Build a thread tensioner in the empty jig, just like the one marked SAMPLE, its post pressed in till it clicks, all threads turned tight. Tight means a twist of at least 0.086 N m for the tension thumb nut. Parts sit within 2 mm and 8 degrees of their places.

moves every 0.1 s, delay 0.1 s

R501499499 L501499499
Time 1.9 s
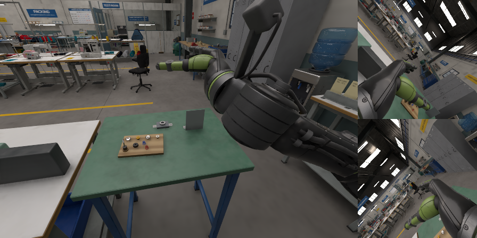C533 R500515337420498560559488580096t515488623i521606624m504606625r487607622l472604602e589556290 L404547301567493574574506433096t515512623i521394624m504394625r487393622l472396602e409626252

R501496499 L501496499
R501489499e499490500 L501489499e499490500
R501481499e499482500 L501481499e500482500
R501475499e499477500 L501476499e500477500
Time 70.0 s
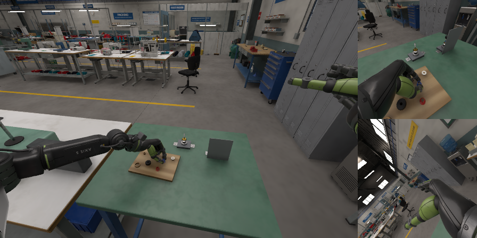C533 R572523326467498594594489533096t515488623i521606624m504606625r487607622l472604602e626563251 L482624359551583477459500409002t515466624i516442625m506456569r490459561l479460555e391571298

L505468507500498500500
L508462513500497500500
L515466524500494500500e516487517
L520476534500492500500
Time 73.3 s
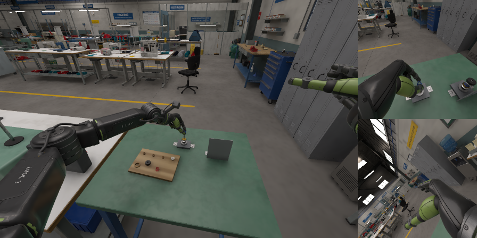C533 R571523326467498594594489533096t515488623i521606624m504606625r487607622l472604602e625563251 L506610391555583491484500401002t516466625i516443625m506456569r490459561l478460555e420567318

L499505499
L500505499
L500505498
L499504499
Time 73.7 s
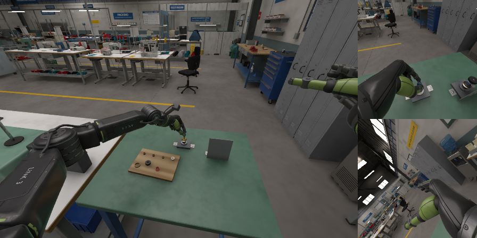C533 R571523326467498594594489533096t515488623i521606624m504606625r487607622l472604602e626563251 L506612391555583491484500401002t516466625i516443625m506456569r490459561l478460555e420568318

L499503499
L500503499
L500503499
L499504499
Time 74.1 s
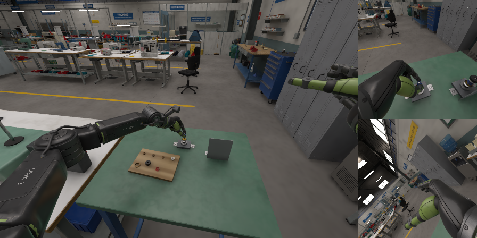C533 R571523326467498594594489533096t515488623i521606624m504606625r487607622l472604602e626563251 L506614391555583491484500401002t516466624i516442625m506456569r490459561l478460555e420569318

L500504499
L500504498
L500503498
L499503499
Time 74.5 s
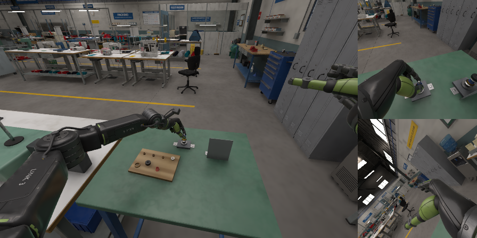C533 R571523326467498594594489533096t515488623i521606624m504606625r487607622l472604602e626563251 L506616391555583491484500401002t516466624i516442625m506456569r490459561l478460555e421570318

L499503499
L500502499
L500501499
hold
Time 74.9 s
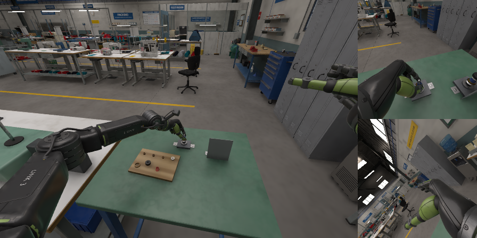C533 R571523326467498594594489533096t515488623i521606624m504606625r487607622l472604602e626563251 L506618391555583491484500401002t516466624i516442625m506456569r490459561l478460555e421571318

hold
hold
Lt501497499i500501499
Lt500507502i498489503
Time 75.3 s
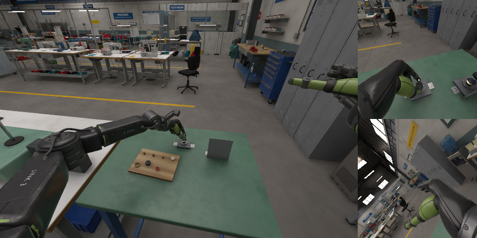C533 R571523326467498594594489533096t515488623i521606624m504606625r487607622l472604602e626563251 L506618391555583491484500401002t516466624i516442625m506456569r490459561l478460555e421571318

Lt500523503i498471503m500500502r500500501l501500501
Lt499540500i498465500m500501504r500500502l501501502
Lt500535497i500466495r500499504l500501504
Lt500525495i501479495m500500502l500501504
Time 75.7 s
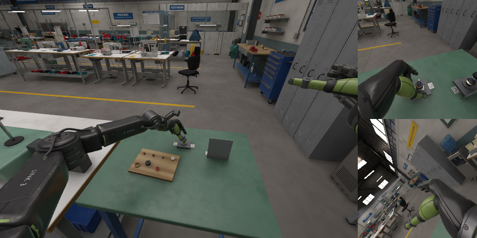C533 R571523326467498594594489533096t515488623i521606624m504606625r487607622l472604602e626563251 L506618391555583491484500401046t515495627i514412628m506457572r490459562l479460556e421571318

Lm500499502r500500502l500500502
Lr500501501l500500501
Lr500501501
hold
hold
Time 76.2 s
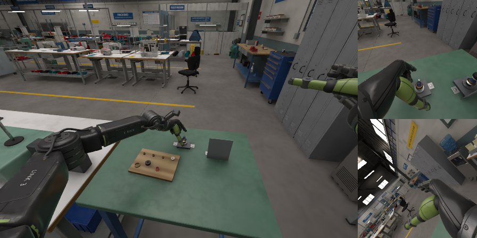C533 R571523326467498594594489533096t515488623i521606624m504606625r487607622l472604602e626563251 L506618391555583491484500401070t515513623i515399625m506456574r490460566l478461559e421571318

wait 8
L497493499t500491502i500503500
L494487498500499501500t500483500i500511500
L490480493501498504500t500483497
L487479486501497509500t500487492
L486484478501495513500t500487484i500508488
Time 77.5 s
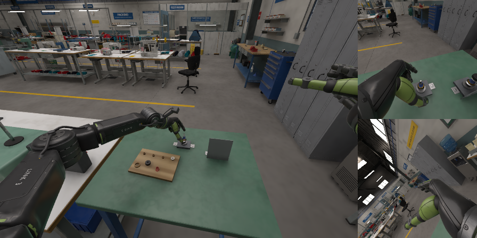C533 R571523326467498594594489533096t515488623i521606624m504606625r487607622l472604602e626563251 L504614390553584492485500401049t516497623i515410626m506456574r490460566l478461559e418568317

L488494473501493515500t501488486i501511482
L489501471501492516500t501488491i501510484
L489506471501493517500t500491497i501509493e501488501
L489511471501493518500t500495499i501509498e504491502
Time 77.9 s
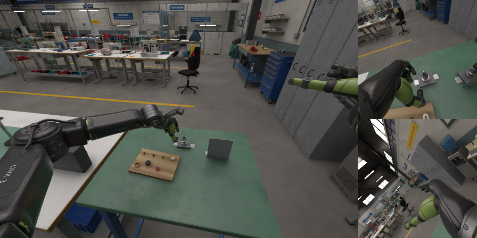C533 R571522326467498594594489533096t515488623i521606624m504606625r487607622l472604602e626563251 L498611381536593498495500400028t517482607i516422609m506456574r490460566l478461559e414561316

L490512472501493517500i501505500e508493504
L490515472501493517500i500503500
L490515474501493515500i500501500
L493515480500495512500
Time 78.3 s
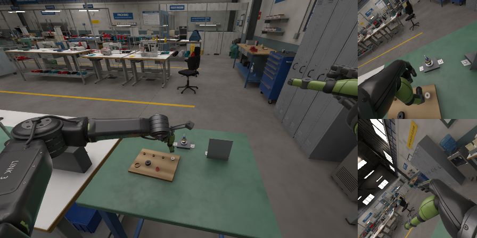C533 R571523326467498594594489533096t515488623i521606624m504606625r487607622l472604602e626564251 L492617369512599503505502400019t517476606i517430608m506456574r490460566l478461559e416558317

L495513487500497508500t500499500i500503499m500500499r500500499l501500499
L498510493t500501500i500501500m500501500r500500501l501500500
L499506497t500499500
L499502499i500499500m500500501r500500501l500500501
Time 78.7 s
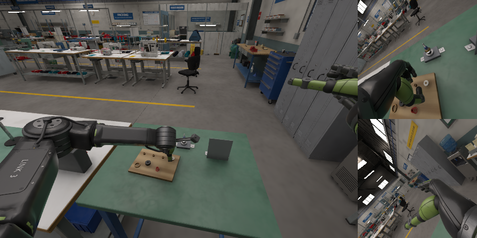C533 R571523326467498594594489533096t515488623i521606624m504606625r487607622l472604602e625563251 L489622363500600504511504401017t517476606i517432607m506456574r490460565l479461559e419559318

L499500499i500499500
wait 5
L499499500
hold
L499499499
hold
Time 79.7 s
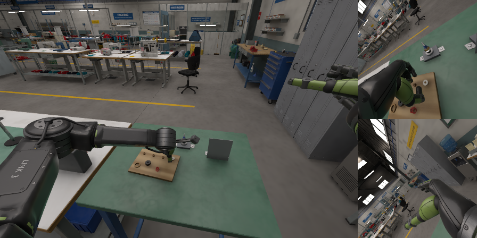C533 R571523326467498594594489533096t515488623i521606624m504606625r487607622l472604602e626563251 L489623363500600503510503401017t517475606i517431607m506456575r490460566l479461560e419560318

L499499499
hold
L502504499t500498500i500502500m500500498r500500498l500500499
L505509499t501500500i500500501m500500499r499500500l500500499
L506512499t500498499i500502499m500500499r500500499
L505513498t501500500i500501500m500500501r500500501l500500501
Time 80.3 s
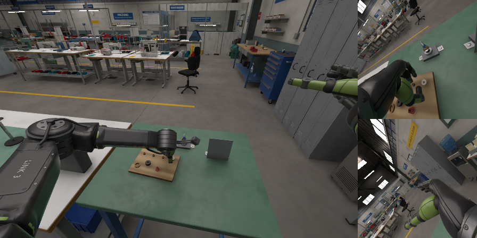C533 R571523326467498594594489533096t515488623i521606624m504606625r487607622l472604602e626563251 L490625363499600503510503401015t517474606i517432608m506456573r490460565l479461559e420561319

L503510498t500500501
L501506499t500500501
hold
L499500499
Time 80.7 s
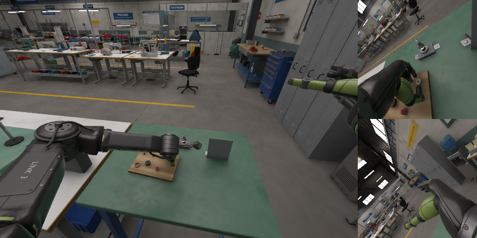C533 R571523326467498594594489533096t515488623i521606624m504606625r487607622l472604602e625563251 L492630363499600503510503401015t517474607i517432608m506457574r490460566l478461560e422563319

hold
hold
Lt500495500i500505500
hold
R499499499 Li500505500
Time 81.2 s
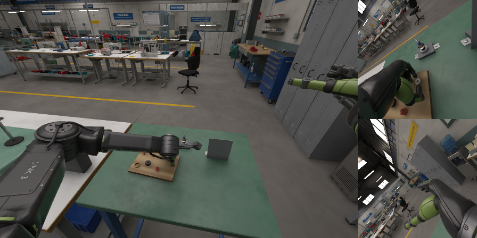C533 R571523326467498594594489533096t515488623i521606624m504606625r487607622l472604602e626563251 L492630363500600503510503401011t517471607i517435608m506457574r490460566l478461560e422563319

Li501505500
Lt500499500i501505500
Lt500498500i501505500
Lt500500499i500501499r500500499l500500499
Lt500498498i500503498m500500497r500500497l501500497
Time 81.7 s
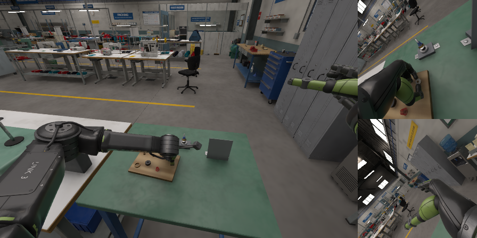C533 R571523326467498594594489533096t515488623i521606624m504606625r487607622l472604602e625564251 L492630363500600503510504401005t517469607i518440609m506457574r490460566l478461560e422563319

hold
Lt501496498i501504498m500500497r500500497l501499497
Lt501497499m500500497r500500497l501500497
Li501505498m500500497r500500497
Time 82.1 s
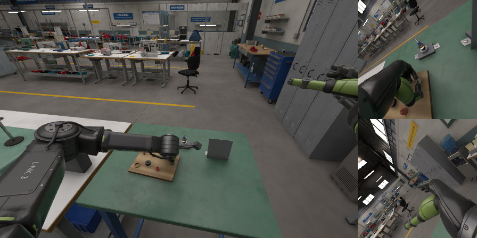C533 R571523326467498594594489533096t515488623i521606624m504606625r487607622l472604602e625564251 L492630363500600503510503401005t518468606i518440608m506456571r490460563l479460556e422563319

Lm500500497r500500497l500500498
L500497499
L500493499m500500497r500499498l500499498
L500487500
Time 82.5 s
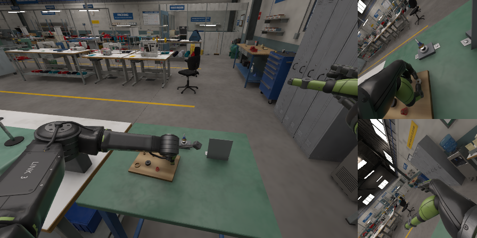C533 R571523326467498594594489533096t515488623i521606624m504606625r487607622l472604602e626563251 L492630363500600503510503401005t518468606i518440608m506456567r490460560l479460554e422563319

L500481501
L502473505m500499499r499499499l500499499
L504463511
L507463522
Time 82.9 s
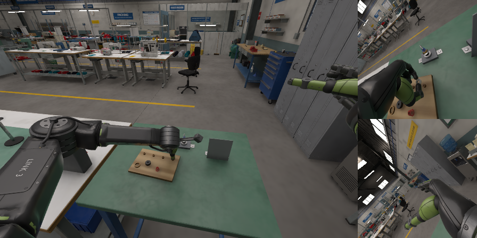C533 R571523326467498594594489533096t515488623i521606624m504606625r487607622l472604602e626563251 L493621365500600504510504401005t518468607i518440608m506456565r490459558l479459552e421560319

L510473535
L513485543
L513494544500500500500
L512501537
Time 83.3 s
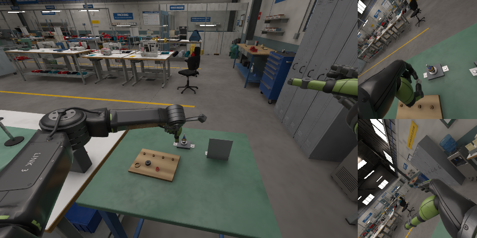C533 R572523326467498594594489533096t515488623i521606624m504606625r487607622l472604602e626563251 L497611381499600503510503401005t518468607i518440608m506455565r490458558l479459552e429555321

L509505525
L506506513
L504505505
L501503501
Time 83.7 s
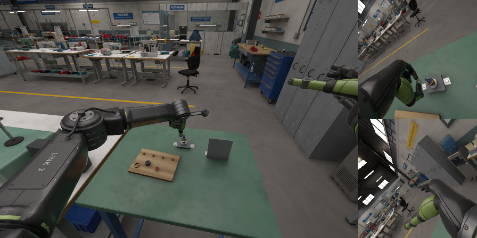C533 R571523326467498594594489533096t515488623i521606624m504606625r487607622l472604602e625563251 L501613390499600503510503401005t518468607i518440608m506455565r490458558l479459552e438556323

hold
hold
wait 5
L501499499
L502499499
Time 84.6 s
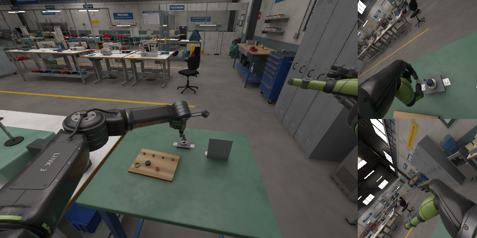C533 R571523326467498594594489533096t515488623i521606624m504606625r487607622l472604602e625563251 L502614391499600503510504401005t518468607i518440608m506455565r490458558l479459552e439557323

L504499499
L504499500
L504499500
L504499499
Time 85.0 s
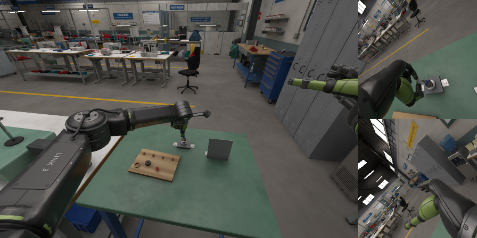C533 R571523326467498594594489533096t515488623i521606624m504606625r487607622l472604602e625563251 L503614391499600503510503401005t518468607i518440608m506455565r490458558l479459552e441557323

L504499499
L503499500
L502500500
L501502499
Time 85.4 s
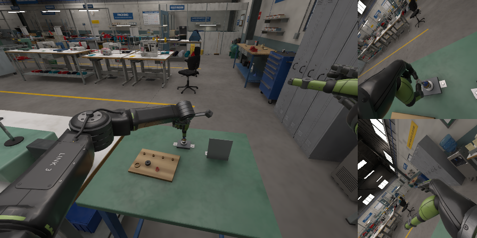C533 R571523326467498594594489533096t515488623i521606624m504606625r487607622l472604602e625563251 L505614391499600503510503401005t518468607i518440608m506455565r490458558l479459552e443557323

L499504499
L498503499
L498503499
L499504499
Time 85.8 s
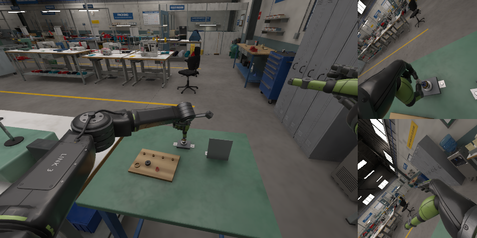C533 R571523326467498594594489533096t515488623i521606624m504606625r487607622l472604602e625563251 L505615391499600503510503401005t518468607i518440608m506455565r490458558l479459552e443558323

L499505499
L500504499
L500504499
L499504499
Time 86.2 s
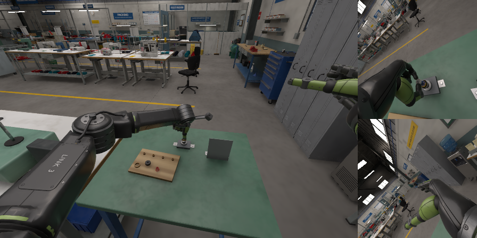C533 R571523326467498594594489533096t515488623i521606624m504606625r487607622l472604602e625563251 L505618391499600503510503401005t518468607i518440608m506455565r490458558l479459552e444559323

L499504499
hold
hold
hold
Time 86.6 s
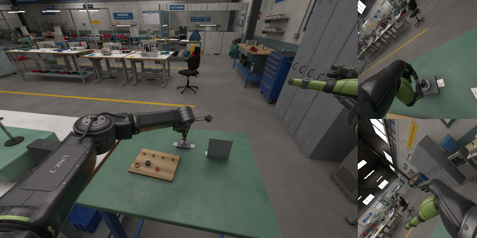C533 R571523326467498594594489533096t515488623i521606624m504606625r487607622l472604602e625563251 L505619391499600503510503401005t518468607i518440608m506455565r490458558l479459552e444560323

Lt499498500i500503500r500499499
Lt500503507i498494510m500500501r500499500
Lt500520516i497474517m500501504r500500502l500500501
Lt497535516i497461514m500500506r500501504l500500503
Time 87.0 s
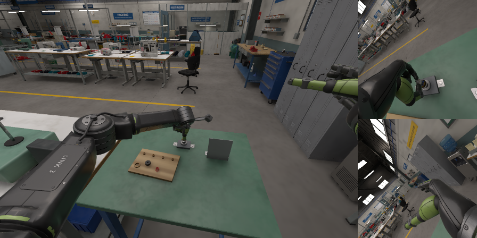C533 R571523326467498594594489533096t515488623i521606624m504606625r487607622l472604602e625563251 L506619391499600503510504401009t518470611i517437615m506455565r490458558l479459552e444560323

Lt497537509i499466505m500500506r500503505l500501503
Lt500522502m500500506r500501506l501502505
Lt500510498i501492498
Lt500505499r500500502l500501504
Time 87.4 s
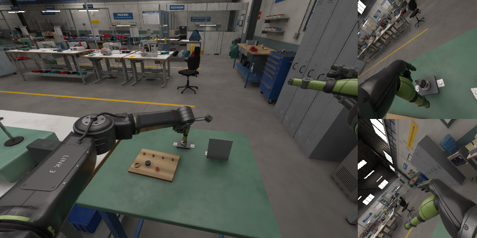C533 R571523326467498594594489533096t515488623i521606624m504606625r487607622l472604602e625563251 L505619391499600503510503401067t516508624i515397625m506456573r490460564l479461557e444560323

Li500497499r500500501l500500502
hold
hold
hold
L499493498t500483502i500512502
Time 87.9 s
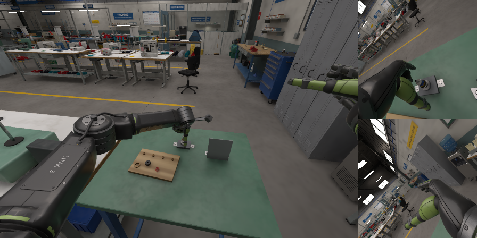C533 R571523326467498594594489533096t515488623i521606624m504606625r487607622l472604602e625563251 L505619391499600503510503401072t516512623i515394624m506456574r490460566l479461560e444560323

L498486498
L495474497t500485501i500513501
L490468494500499500500t500490500i500511500
L478474484499497500500t499489500i500511500
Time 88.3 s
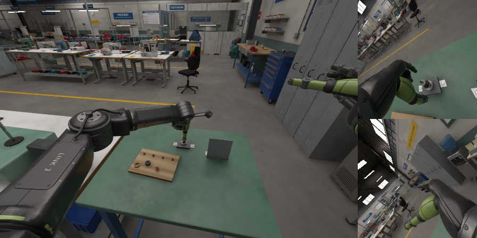C533 R571523326467498594594489533096t515488623i521606624m504606625r487607622l472604602e625563251 L504612391499600504511504401048t516495625i515409626m506456574r490460566l479461560e442557323

L467487473499495500500t499488500i500511500
L460497468499494500500t500490500i500511500
L459503466499494500500t500500499i500504500
L460507466498494500500t500497499i500505499m500500498r500500499l500500499
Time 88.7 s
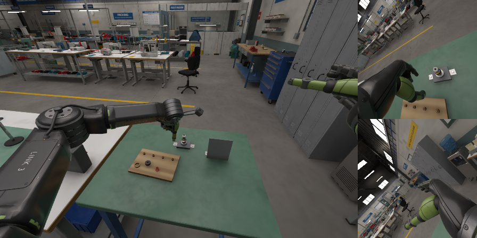C533 R571523326466498594594489533096t515488623i521606624m504606625r487607622l472604602e625563251 L491608380499600503518503402028t515482625i515423626m506456574r490460566l479461560e428553321

L460510467498494500500t500498500i500505500m500501500r500500501l501500500
L461513467499494500500
L461514467499494500500t500500501i500500501m500500501r500500501l500500501
L465514470498495500500t500495499i500505499m500500499r500500499l500500499
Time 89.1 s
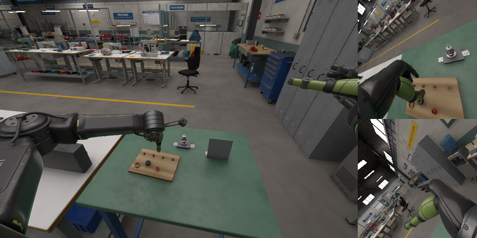C533 R571523326466498594594489533096t515488623i521606624m504606625r487607622l472604602e626563251 L474612366500600502526502403023t515481625i515427626m506457574r490460566l479461560e411554314

L471514475498495500500t500499500i500502500m500499500r500500499l500501500
L480513483t500498500i500501500l501500500
L489511490
L495508495500499500500
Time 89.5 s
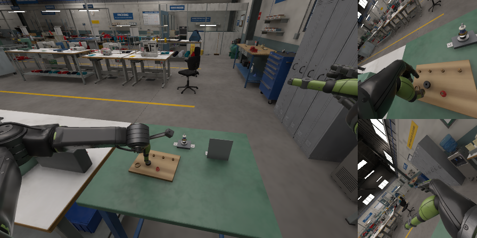C533 R571523326467498594594489533096t515488623i521606624m504606625r487607622l472604602e626564251 L464618357500600500532500405021t515479625i515429626m506456574r490460566l479461559e400557308

L498505498500499500500
hold
hold
hold
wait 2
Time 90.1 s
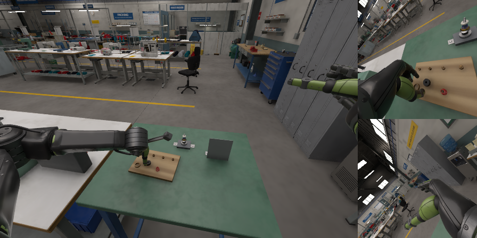C533 R571523326467498594594489533096t515488623i521606624m504606625r487607622l472604602e626564251 L463620356500600500532500405021t515478625i515429626m506456574r490460566l479461559e399558307

L503503500t500498500i500501500
L506508501
L507512502
L505513502
L503510500
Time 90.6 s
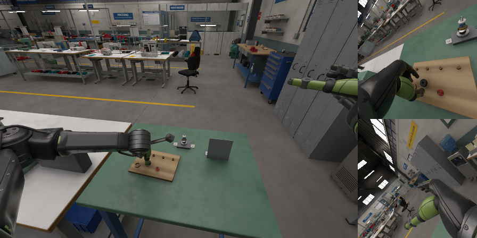C533 R572523326467498594594489533096t515488623i521606624m504606625r487607622l472604602e626564251 L465623357500600500532500405019t515477625i515429626m506456574r490460566l479461559e401560309

L501506499
hold
hold
hold
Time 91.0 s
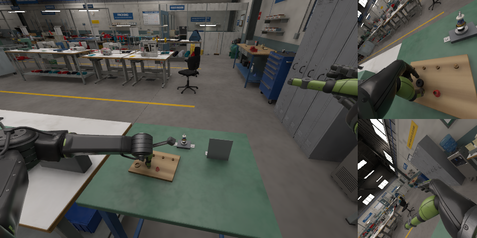C533 R571523326467498594594489533096t515488623i521606624m504606625r487607622l472604602e626563251 L465627357500600500532500405019t515476625i515429626m506456574r490460566l479461559e402561309

Lt500494500i500506500
hold
Lt500494500i500506500
Lt500495500i500506500
Lt500499499i500503499
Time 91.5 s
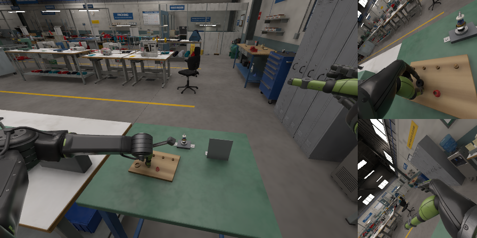C533 R571523326467498594594489533096t515488623i521606624m504606625r487607622l472604602e626564251 L466627357500600500532500405011t515471625i515434626m507456574r490460566l479461559e402561309

Lt500495498i500506498m500500499l500500499
Lt500491497i501510497m500500497r500500497l500500498
Li501509498l500500497
Lt501491498m500500497r500500497
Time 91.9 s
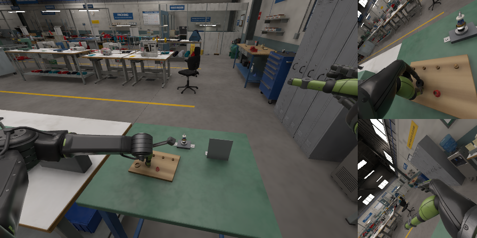C533 R571523326467498594594489533096t515488623i521606624m504606625r487607622l472604602e626564251 L466627357500600500532500405009t515471624i515437625m507456572r490460564l479461558e402561309

Lm500500497r500500497l501500497
Lm500500497r500500497
hold
Lm500500497r500499497l500500498
hold
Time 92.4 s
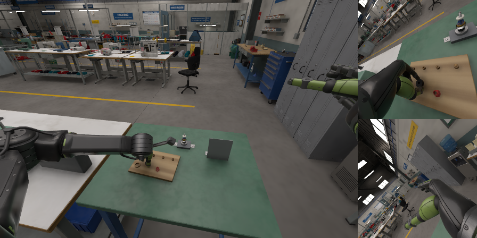C533 R571523326467498594594489533096t515488623i521606624m504606625r487607622l472604602e626564251 L466627357500600500532500405009t515470624i515437626m507456569r490460560l479461555e402561309

L500495499
L500490499m500500497r500499498l500499498
L501485500
L504480502
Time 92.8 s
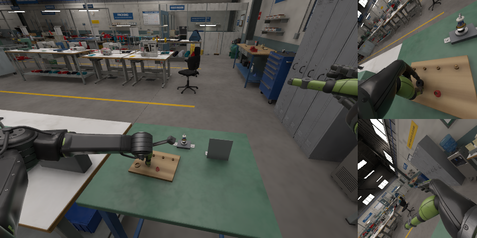C533 R571523326467498594594489533096t515488623i521606624m504606625r487607622l472604602e626564251 L466625357500600500532500405009t515470624i515437626m507456566r490459558l479461553e402560309

L508471506500499500500m500499498r499499499l500499499
L514464511500498500500e515481509
L523466518500496500500e526484515
L531474524500494500500e539490520
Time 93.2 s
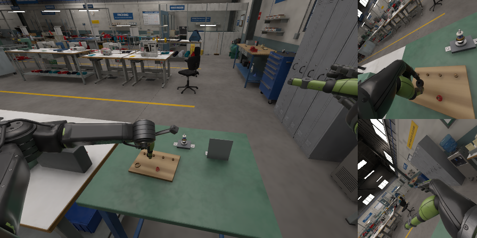C533 R571523326467498594594489533096t515488623i521606624m504606625r487607622l472604602e626564251 L469614360500600500534500406010t515470624i515437626m507455563r490458556l478459551e405555311

L536484529500493500500e547492521
L538492531500492500500e551496519
L539496532500492500500e554501516
L538498531501493500500
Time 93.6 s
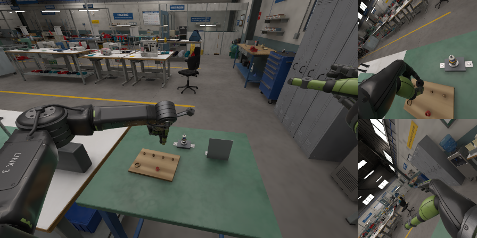C533 R572523326467499594594489533096t515488623i521606624m504606625r487607622l472604602e626563251 L483606373500600499543499410010t515470624i515437626m507455563r490458556l478459551e423551319

L535500528501493500500
L531501525501494500500
L522503519501496500500
L514506512
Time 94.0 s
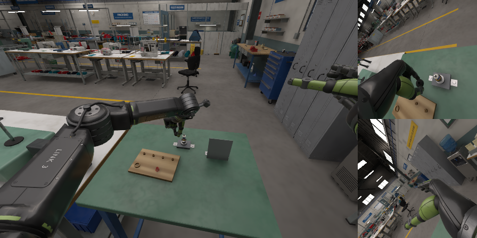C533 R571523326467499594594489533096t515488623i521606624m504606625r487607622l472604602e625563251 L499607385499600499552499415010t515470624i515437626m507455563r490458556l478459551e446553323

L506506506501499500500
L502504502
L500502500
hold
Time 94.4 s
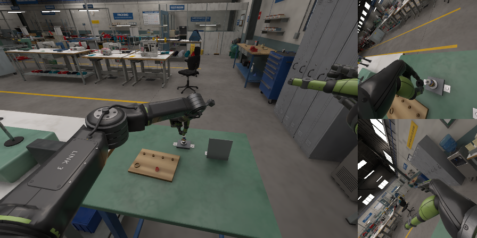C533 R571523326467498594594489533096t515488623i521606624m504606625r487607622l472604602e625563251 L503609389499600499554500416010t515470624i515437626m507455563r490458556l478459551e454555323

hold
hold
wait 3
L499499500
L500499501
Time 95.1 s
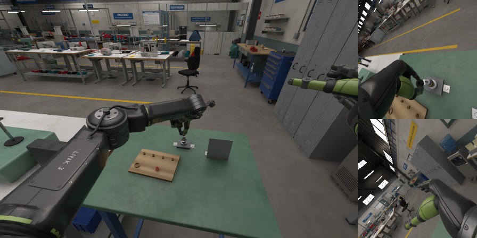C533 R571523326467498594594489533096t515488623i521606624m504606625r487607622l472604602e625563251 L503609389499600500554500416010t515470624i515437626m507455563r490458556l478459551e454555323

L502499501
L503499502
L502499502
L502499502
